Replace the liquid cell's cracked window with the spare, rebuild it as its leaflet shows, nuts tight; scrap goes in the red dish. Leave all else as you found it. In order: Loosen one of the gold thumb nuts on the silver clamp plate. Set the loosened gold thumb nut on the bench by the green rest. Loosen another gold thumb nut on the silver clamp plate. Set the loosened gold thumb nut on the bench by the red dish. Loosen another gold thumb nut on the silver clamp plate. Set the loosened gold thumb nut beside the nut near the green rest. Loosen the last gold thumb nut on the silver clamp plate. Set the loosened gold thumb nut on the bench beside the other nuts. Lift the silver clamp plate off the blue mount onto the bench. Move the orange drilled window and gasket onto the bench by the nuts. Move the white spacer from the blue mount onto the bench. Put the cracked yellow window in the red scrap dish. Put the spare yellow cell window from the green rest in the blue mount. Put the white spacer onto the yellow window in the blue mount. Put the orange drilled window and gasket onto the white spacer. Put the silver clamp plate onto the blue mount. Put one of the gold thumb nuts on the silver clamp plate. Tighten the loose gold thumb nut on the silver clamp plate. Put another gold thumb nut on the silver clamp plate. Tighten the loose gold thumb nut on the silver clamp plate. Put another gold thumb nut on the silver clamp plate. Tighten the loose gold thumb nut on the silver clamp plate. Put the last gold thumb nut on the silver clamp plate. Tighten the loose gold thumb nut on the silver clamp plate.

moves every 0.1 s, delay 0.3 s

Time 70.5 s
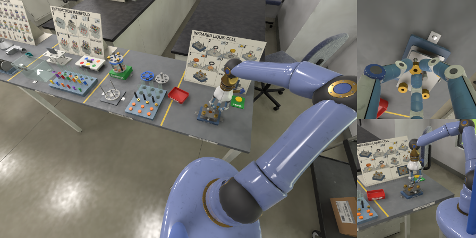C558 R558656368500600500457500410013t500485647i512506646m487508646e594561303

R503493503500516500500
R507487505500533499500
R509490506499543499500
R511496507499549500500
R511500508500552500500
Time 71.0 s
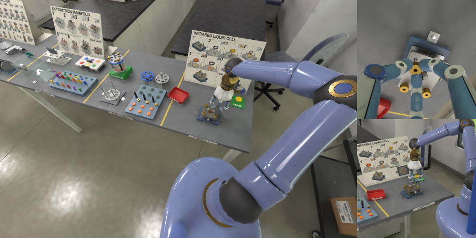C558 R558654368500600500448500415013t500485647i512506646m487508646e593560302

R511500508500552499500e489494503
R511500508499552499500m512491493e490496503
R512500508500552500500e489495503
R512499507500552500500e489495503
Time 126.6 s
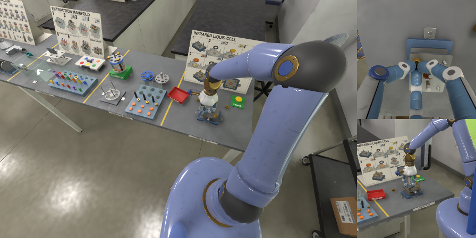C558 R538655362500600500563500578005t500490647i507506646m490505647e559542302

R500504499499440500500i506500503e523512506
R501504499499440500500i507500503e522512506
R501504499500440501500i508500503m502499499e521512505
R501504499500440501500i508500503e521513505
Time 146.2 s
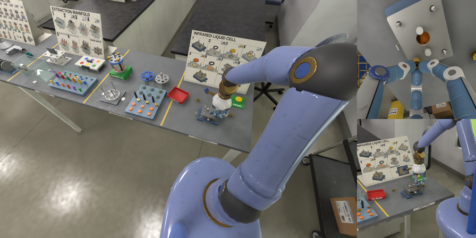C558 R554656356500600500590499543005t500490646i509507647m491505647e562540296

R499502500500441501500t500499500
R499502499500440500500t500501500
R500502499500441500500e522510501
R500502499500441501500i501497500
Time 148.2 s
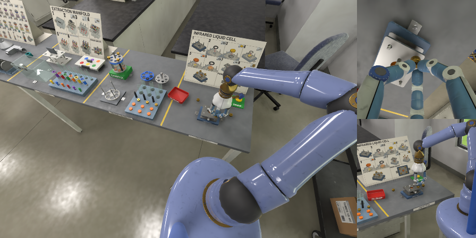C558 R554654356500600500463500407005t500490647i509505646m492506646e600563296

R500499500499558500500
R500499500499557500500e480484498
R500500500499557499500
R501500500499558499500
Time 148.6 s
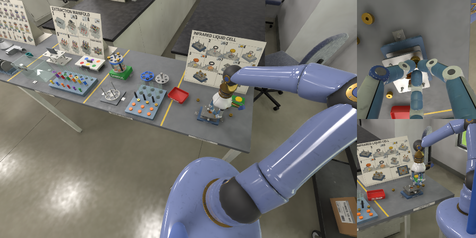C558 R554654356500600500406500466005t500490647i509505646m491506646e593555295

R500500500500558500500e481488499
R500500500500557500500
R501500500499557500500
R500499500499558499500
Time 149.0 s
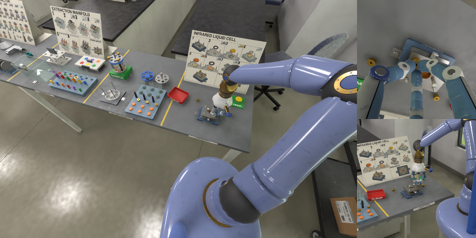C558 R554654356500600500414500552005t500490647i509505646m491506646e583548295

R500499500499557499500e482493500
R500500500500558500500
R500500500500558500500
R500500500499557499500
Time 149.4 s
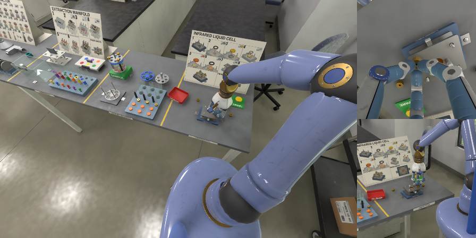C558 R554654356500600500486500599005t500490647i509505646m491506646e574543294

R500500500499557499500
R500500500500557500500e488497500
R500500500500557500500
R501500500499558499500
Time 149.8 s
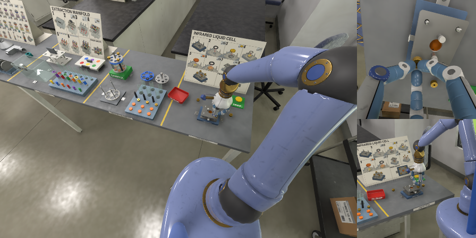C558 R554654356500600500568500574005t500490647i509505646m491506646e566540295

R500499500499557499500
R500499500500558499500
R500500500500557499500e491498500
R500500500499557500500
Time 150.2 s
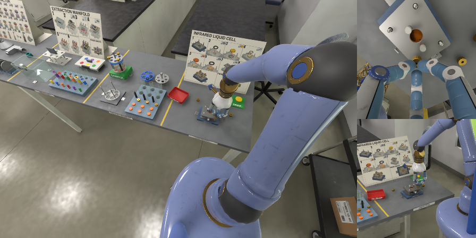C558 R554654356500600500600500494005t500490647i509505646m491506646e560539295

R500500500499557500500
R500501500500554499500
R500505499500533499500
R500508499500511500500
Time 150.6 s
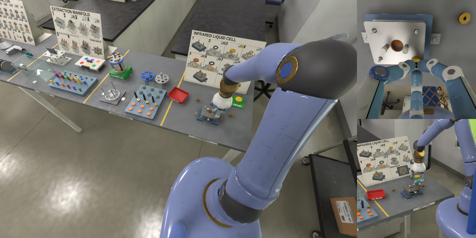C558 R554654356499600500559500419005t500490647i509505646m491506646e555538295

R500506500
Rt500499500
hold
hold
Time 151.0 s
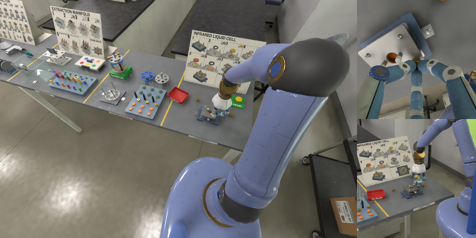C558 R554656356500600500521500402005t500490646i509505646m491506646e552539296

R500502500500475500500
R500502500500450500500t500499501
R500502500500442500500
R499502499500441501500
R499502499500441501500t500498501m500500501
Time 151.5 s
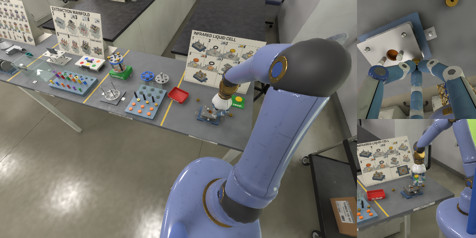C558 R554656356500600500545500411005t500490646i509506646m491506646e553539297

R500502499500441501500
R499502499500441501500
R499502499500441501500e517504500
R499502499500441501500i500497501
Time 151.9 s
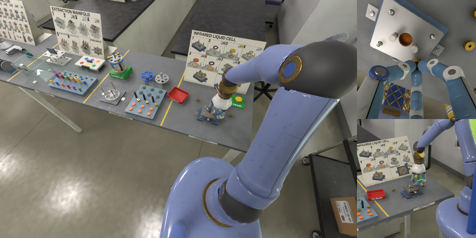C558 R554656356500600500598500478006t500490646i509506646m491506647e557539296

R499502500501441501500i500496500m500500499
R499502499501440501500
R499502499500440500500i501495500e520507501
R500502499500441500500t500501500m501499500
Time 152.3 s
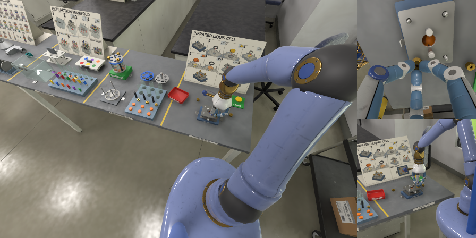C558 R554656356500600500579500562007t500489647i509508647m490506647e563540296

R500502499500441501500
R500502498500441500500i502495500
R500502499500441500500
R500502499500441500500t500501499i502494499e524512502
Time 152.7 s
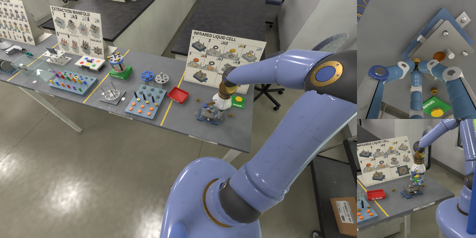C558 R554656356500600501501499600006t500489647i508507647m490505646e571542295

R500502499500441501500m502499500
R500502499500441500500
R500501499500441500500i500499500m503501500
R500501499500441500500i499502500e524518502
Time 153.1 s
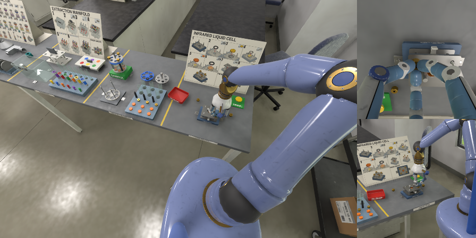C558 R554656356500600500424500564006t500490647i510503647m490505647e579546295

R500502499500441501500i499504500m503502499
R500501499500441501500m503503499
R500501499501441500500m503503499
R500501500501441500500m503503499
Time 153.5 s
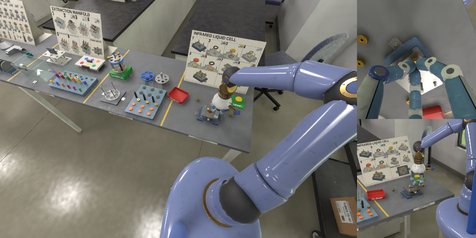C558 R554656356500600500402500482005t500490646i510502647m490503647e589552296

R500500500501445501500e519521502
R500496500501465501500t500500501m501500500
R500492500500491500500m499499500
R500494500499522499500
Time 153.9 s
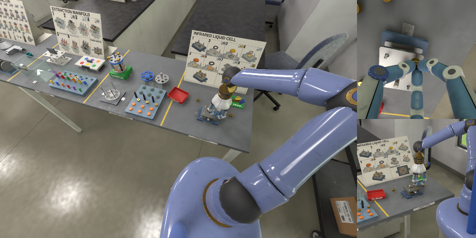C558 R554656356500600500451500413005t500489646i510505646m492507646e597560297

R500498501499547500500
R500499500500557500500t500500499e483482497
R500499500500558499500
R500500500499558499500
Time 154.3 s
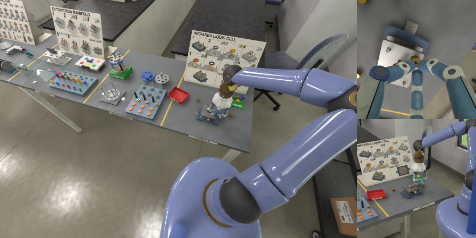C558 R554654356500600499446500416005t500489647i510505646m492506646e599561296

R500500500499558500500
R500499500499559500500e480486498
R501499500499559500500
R501500500499558500500
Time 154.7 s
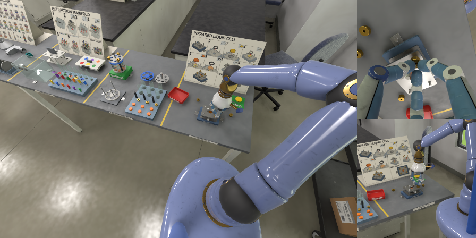C558 R554654356500600500401500489005t500490646i510505646m491506646e590552295

R500500500499558499500e480488500
R500500500499558499500
R500500500500558500500
R500500500500558500500
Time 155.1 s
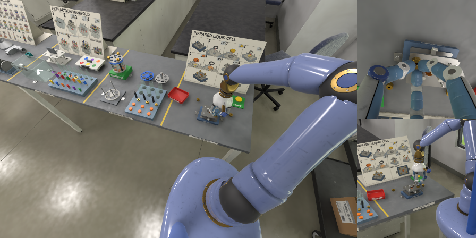C558 R554654356500600500429500571005t500489646i510505646m491506646e580546294

R500500500499558499500e484494500
R500500500499558499500
R500500500499558500500
R500499500500559500500
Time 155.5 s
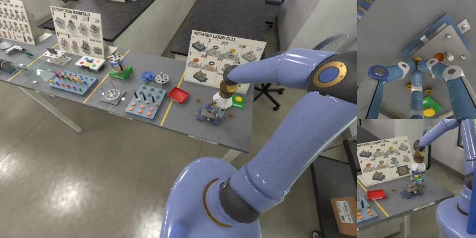C558 R554654356500600500511500599005t500489646i510505646m491506646e571542294

R500500500500558499500
R500500500499558499500e488497501
R500500500499554499500
R501505500500533500500
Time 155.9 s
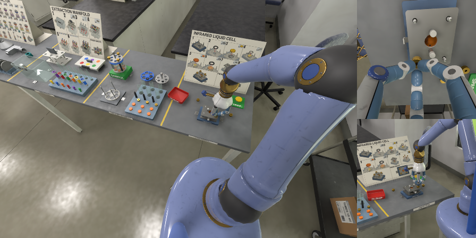C558 R554654356500600500585500553005t500489646i510505646m491506646e564540295

R500508499500511500500
R500506499
hold
hold
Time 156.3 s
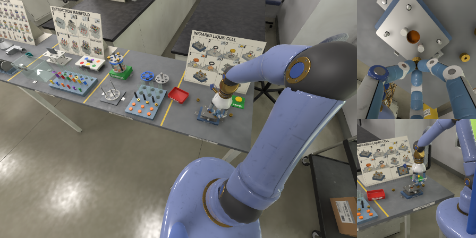C558 R554655356500600500600500493005t500489646i509505646m491506646e560539296

R499503499500475500500i500501502
R499503499500450501500
R500503499500441501500e518505500
R500503499500440501500
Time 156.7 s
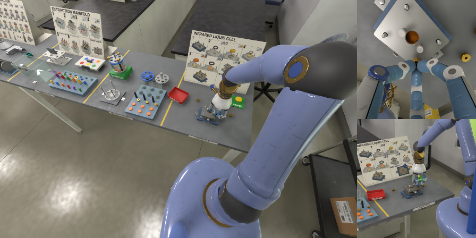C558 R554656356500600500600500498005t500489646i509505645m491506646e559539296

R499503499500440501500i504499502
R499503499500440500500
R499503499500440500500i506498503e520508501
R499502499500440501500m500499500
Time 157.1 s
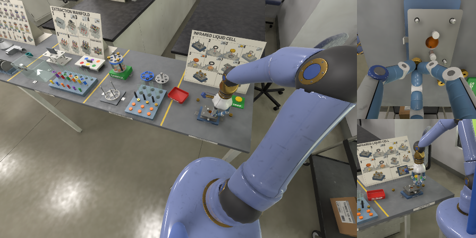C558 R554656357500600500566500575005t500489646i506507646m491506646e565540295

R500502499500440501500i507497503
R500502498500440500500i508497503
R500502498500440500500i509497503e523512502
R500502499500440500500i510497503
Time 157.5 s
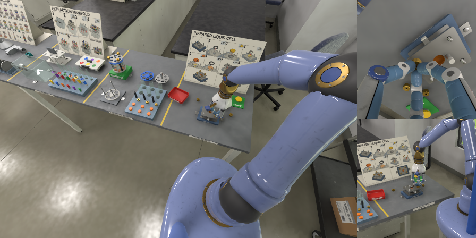C558 R554655357500600501483499598004t500489646i505507646m490506646e573543295

R500502499500441500500
R500502499500440500500i511498503m501500500e524516502
R501502499501440500500i511499504
R501501499501440500500i512499504
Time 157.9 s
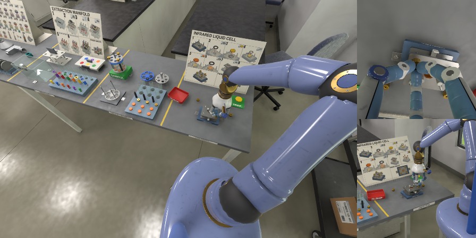C558 R554656356500600500412500548004t500489646i506505646m490505647e582548295

R501502499500441500500i511500504
R501502499500440500500i510501504e523522502
R501502500501440501500i510502504
R502501500501444501500
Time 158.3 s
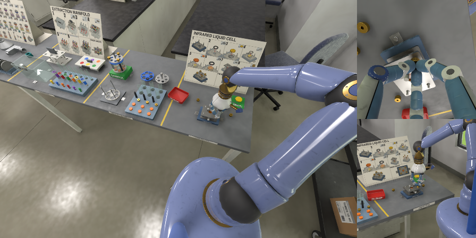C558 R554656356500600500408500461005t500489646i509503646m491505647e592554296

R502497500501465500500i509503504
R501493500
Ri496501499
R500498500i492500497
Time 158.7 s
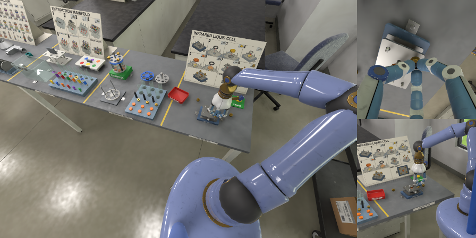C558 R554655356500600499466499406008t500489646i513504648m491505647e600563297

hold
hold
R500497500500517500500t500497500i501501499m497502500
R500496500499535500500t500491500i506504499m492504500e490488498
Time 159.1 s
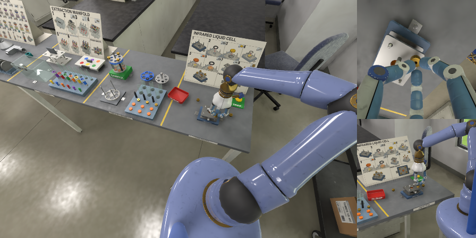C558 R554654356500600500470500405007t500489646i512506648m491505647e600563296

R500497500499543499500t500491500i508505500m492505500e488486498
R500500501500545499500i506504500
R500504500500541500500
R500508500499534500500
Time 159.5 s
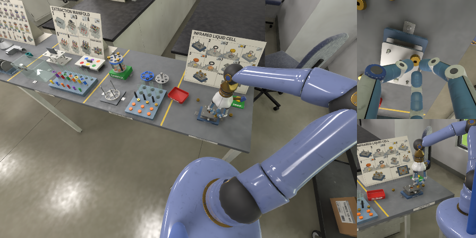C558 R554653356500600500439499421015t500484646i513507646m487508646e598560295

R500511500500520500500m499500500
R500512500
R500507499
R500502500
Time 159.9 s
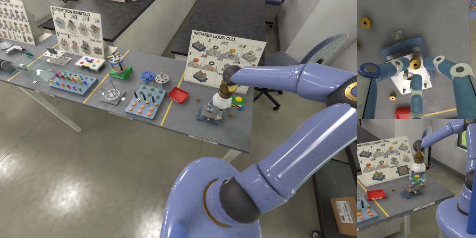C558 R554655356500600500406500466025t500480646i517510646m483510647e592555295

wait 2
Rt500504500i496498500m504498500
hold
Rt500504500i496498500m504498500
Rt500504500i496498500m504497500
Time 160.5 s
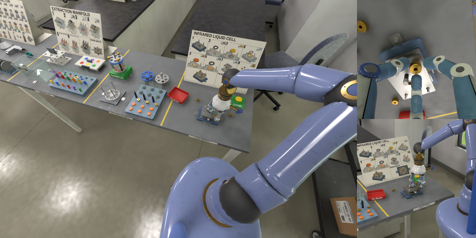C558 R554658356500600500405500468025t500480646i518510646m482510647e592555297

Rt500499500i496498500m504497500
Ri496497500m500500499
Rt500503499i497498499m504498498
Rt500508497i493496495m509495495
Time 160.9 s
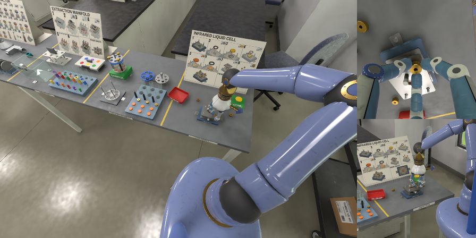C558 R554658356500600500405500467017t500484647i513508646m486508647e592555296

Rt500510496i491495494m511493494
hold
Rt500508497
Rm510494495
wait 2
R500500500500483500500
R500500500500465500500e514514502
R500499500500460501500
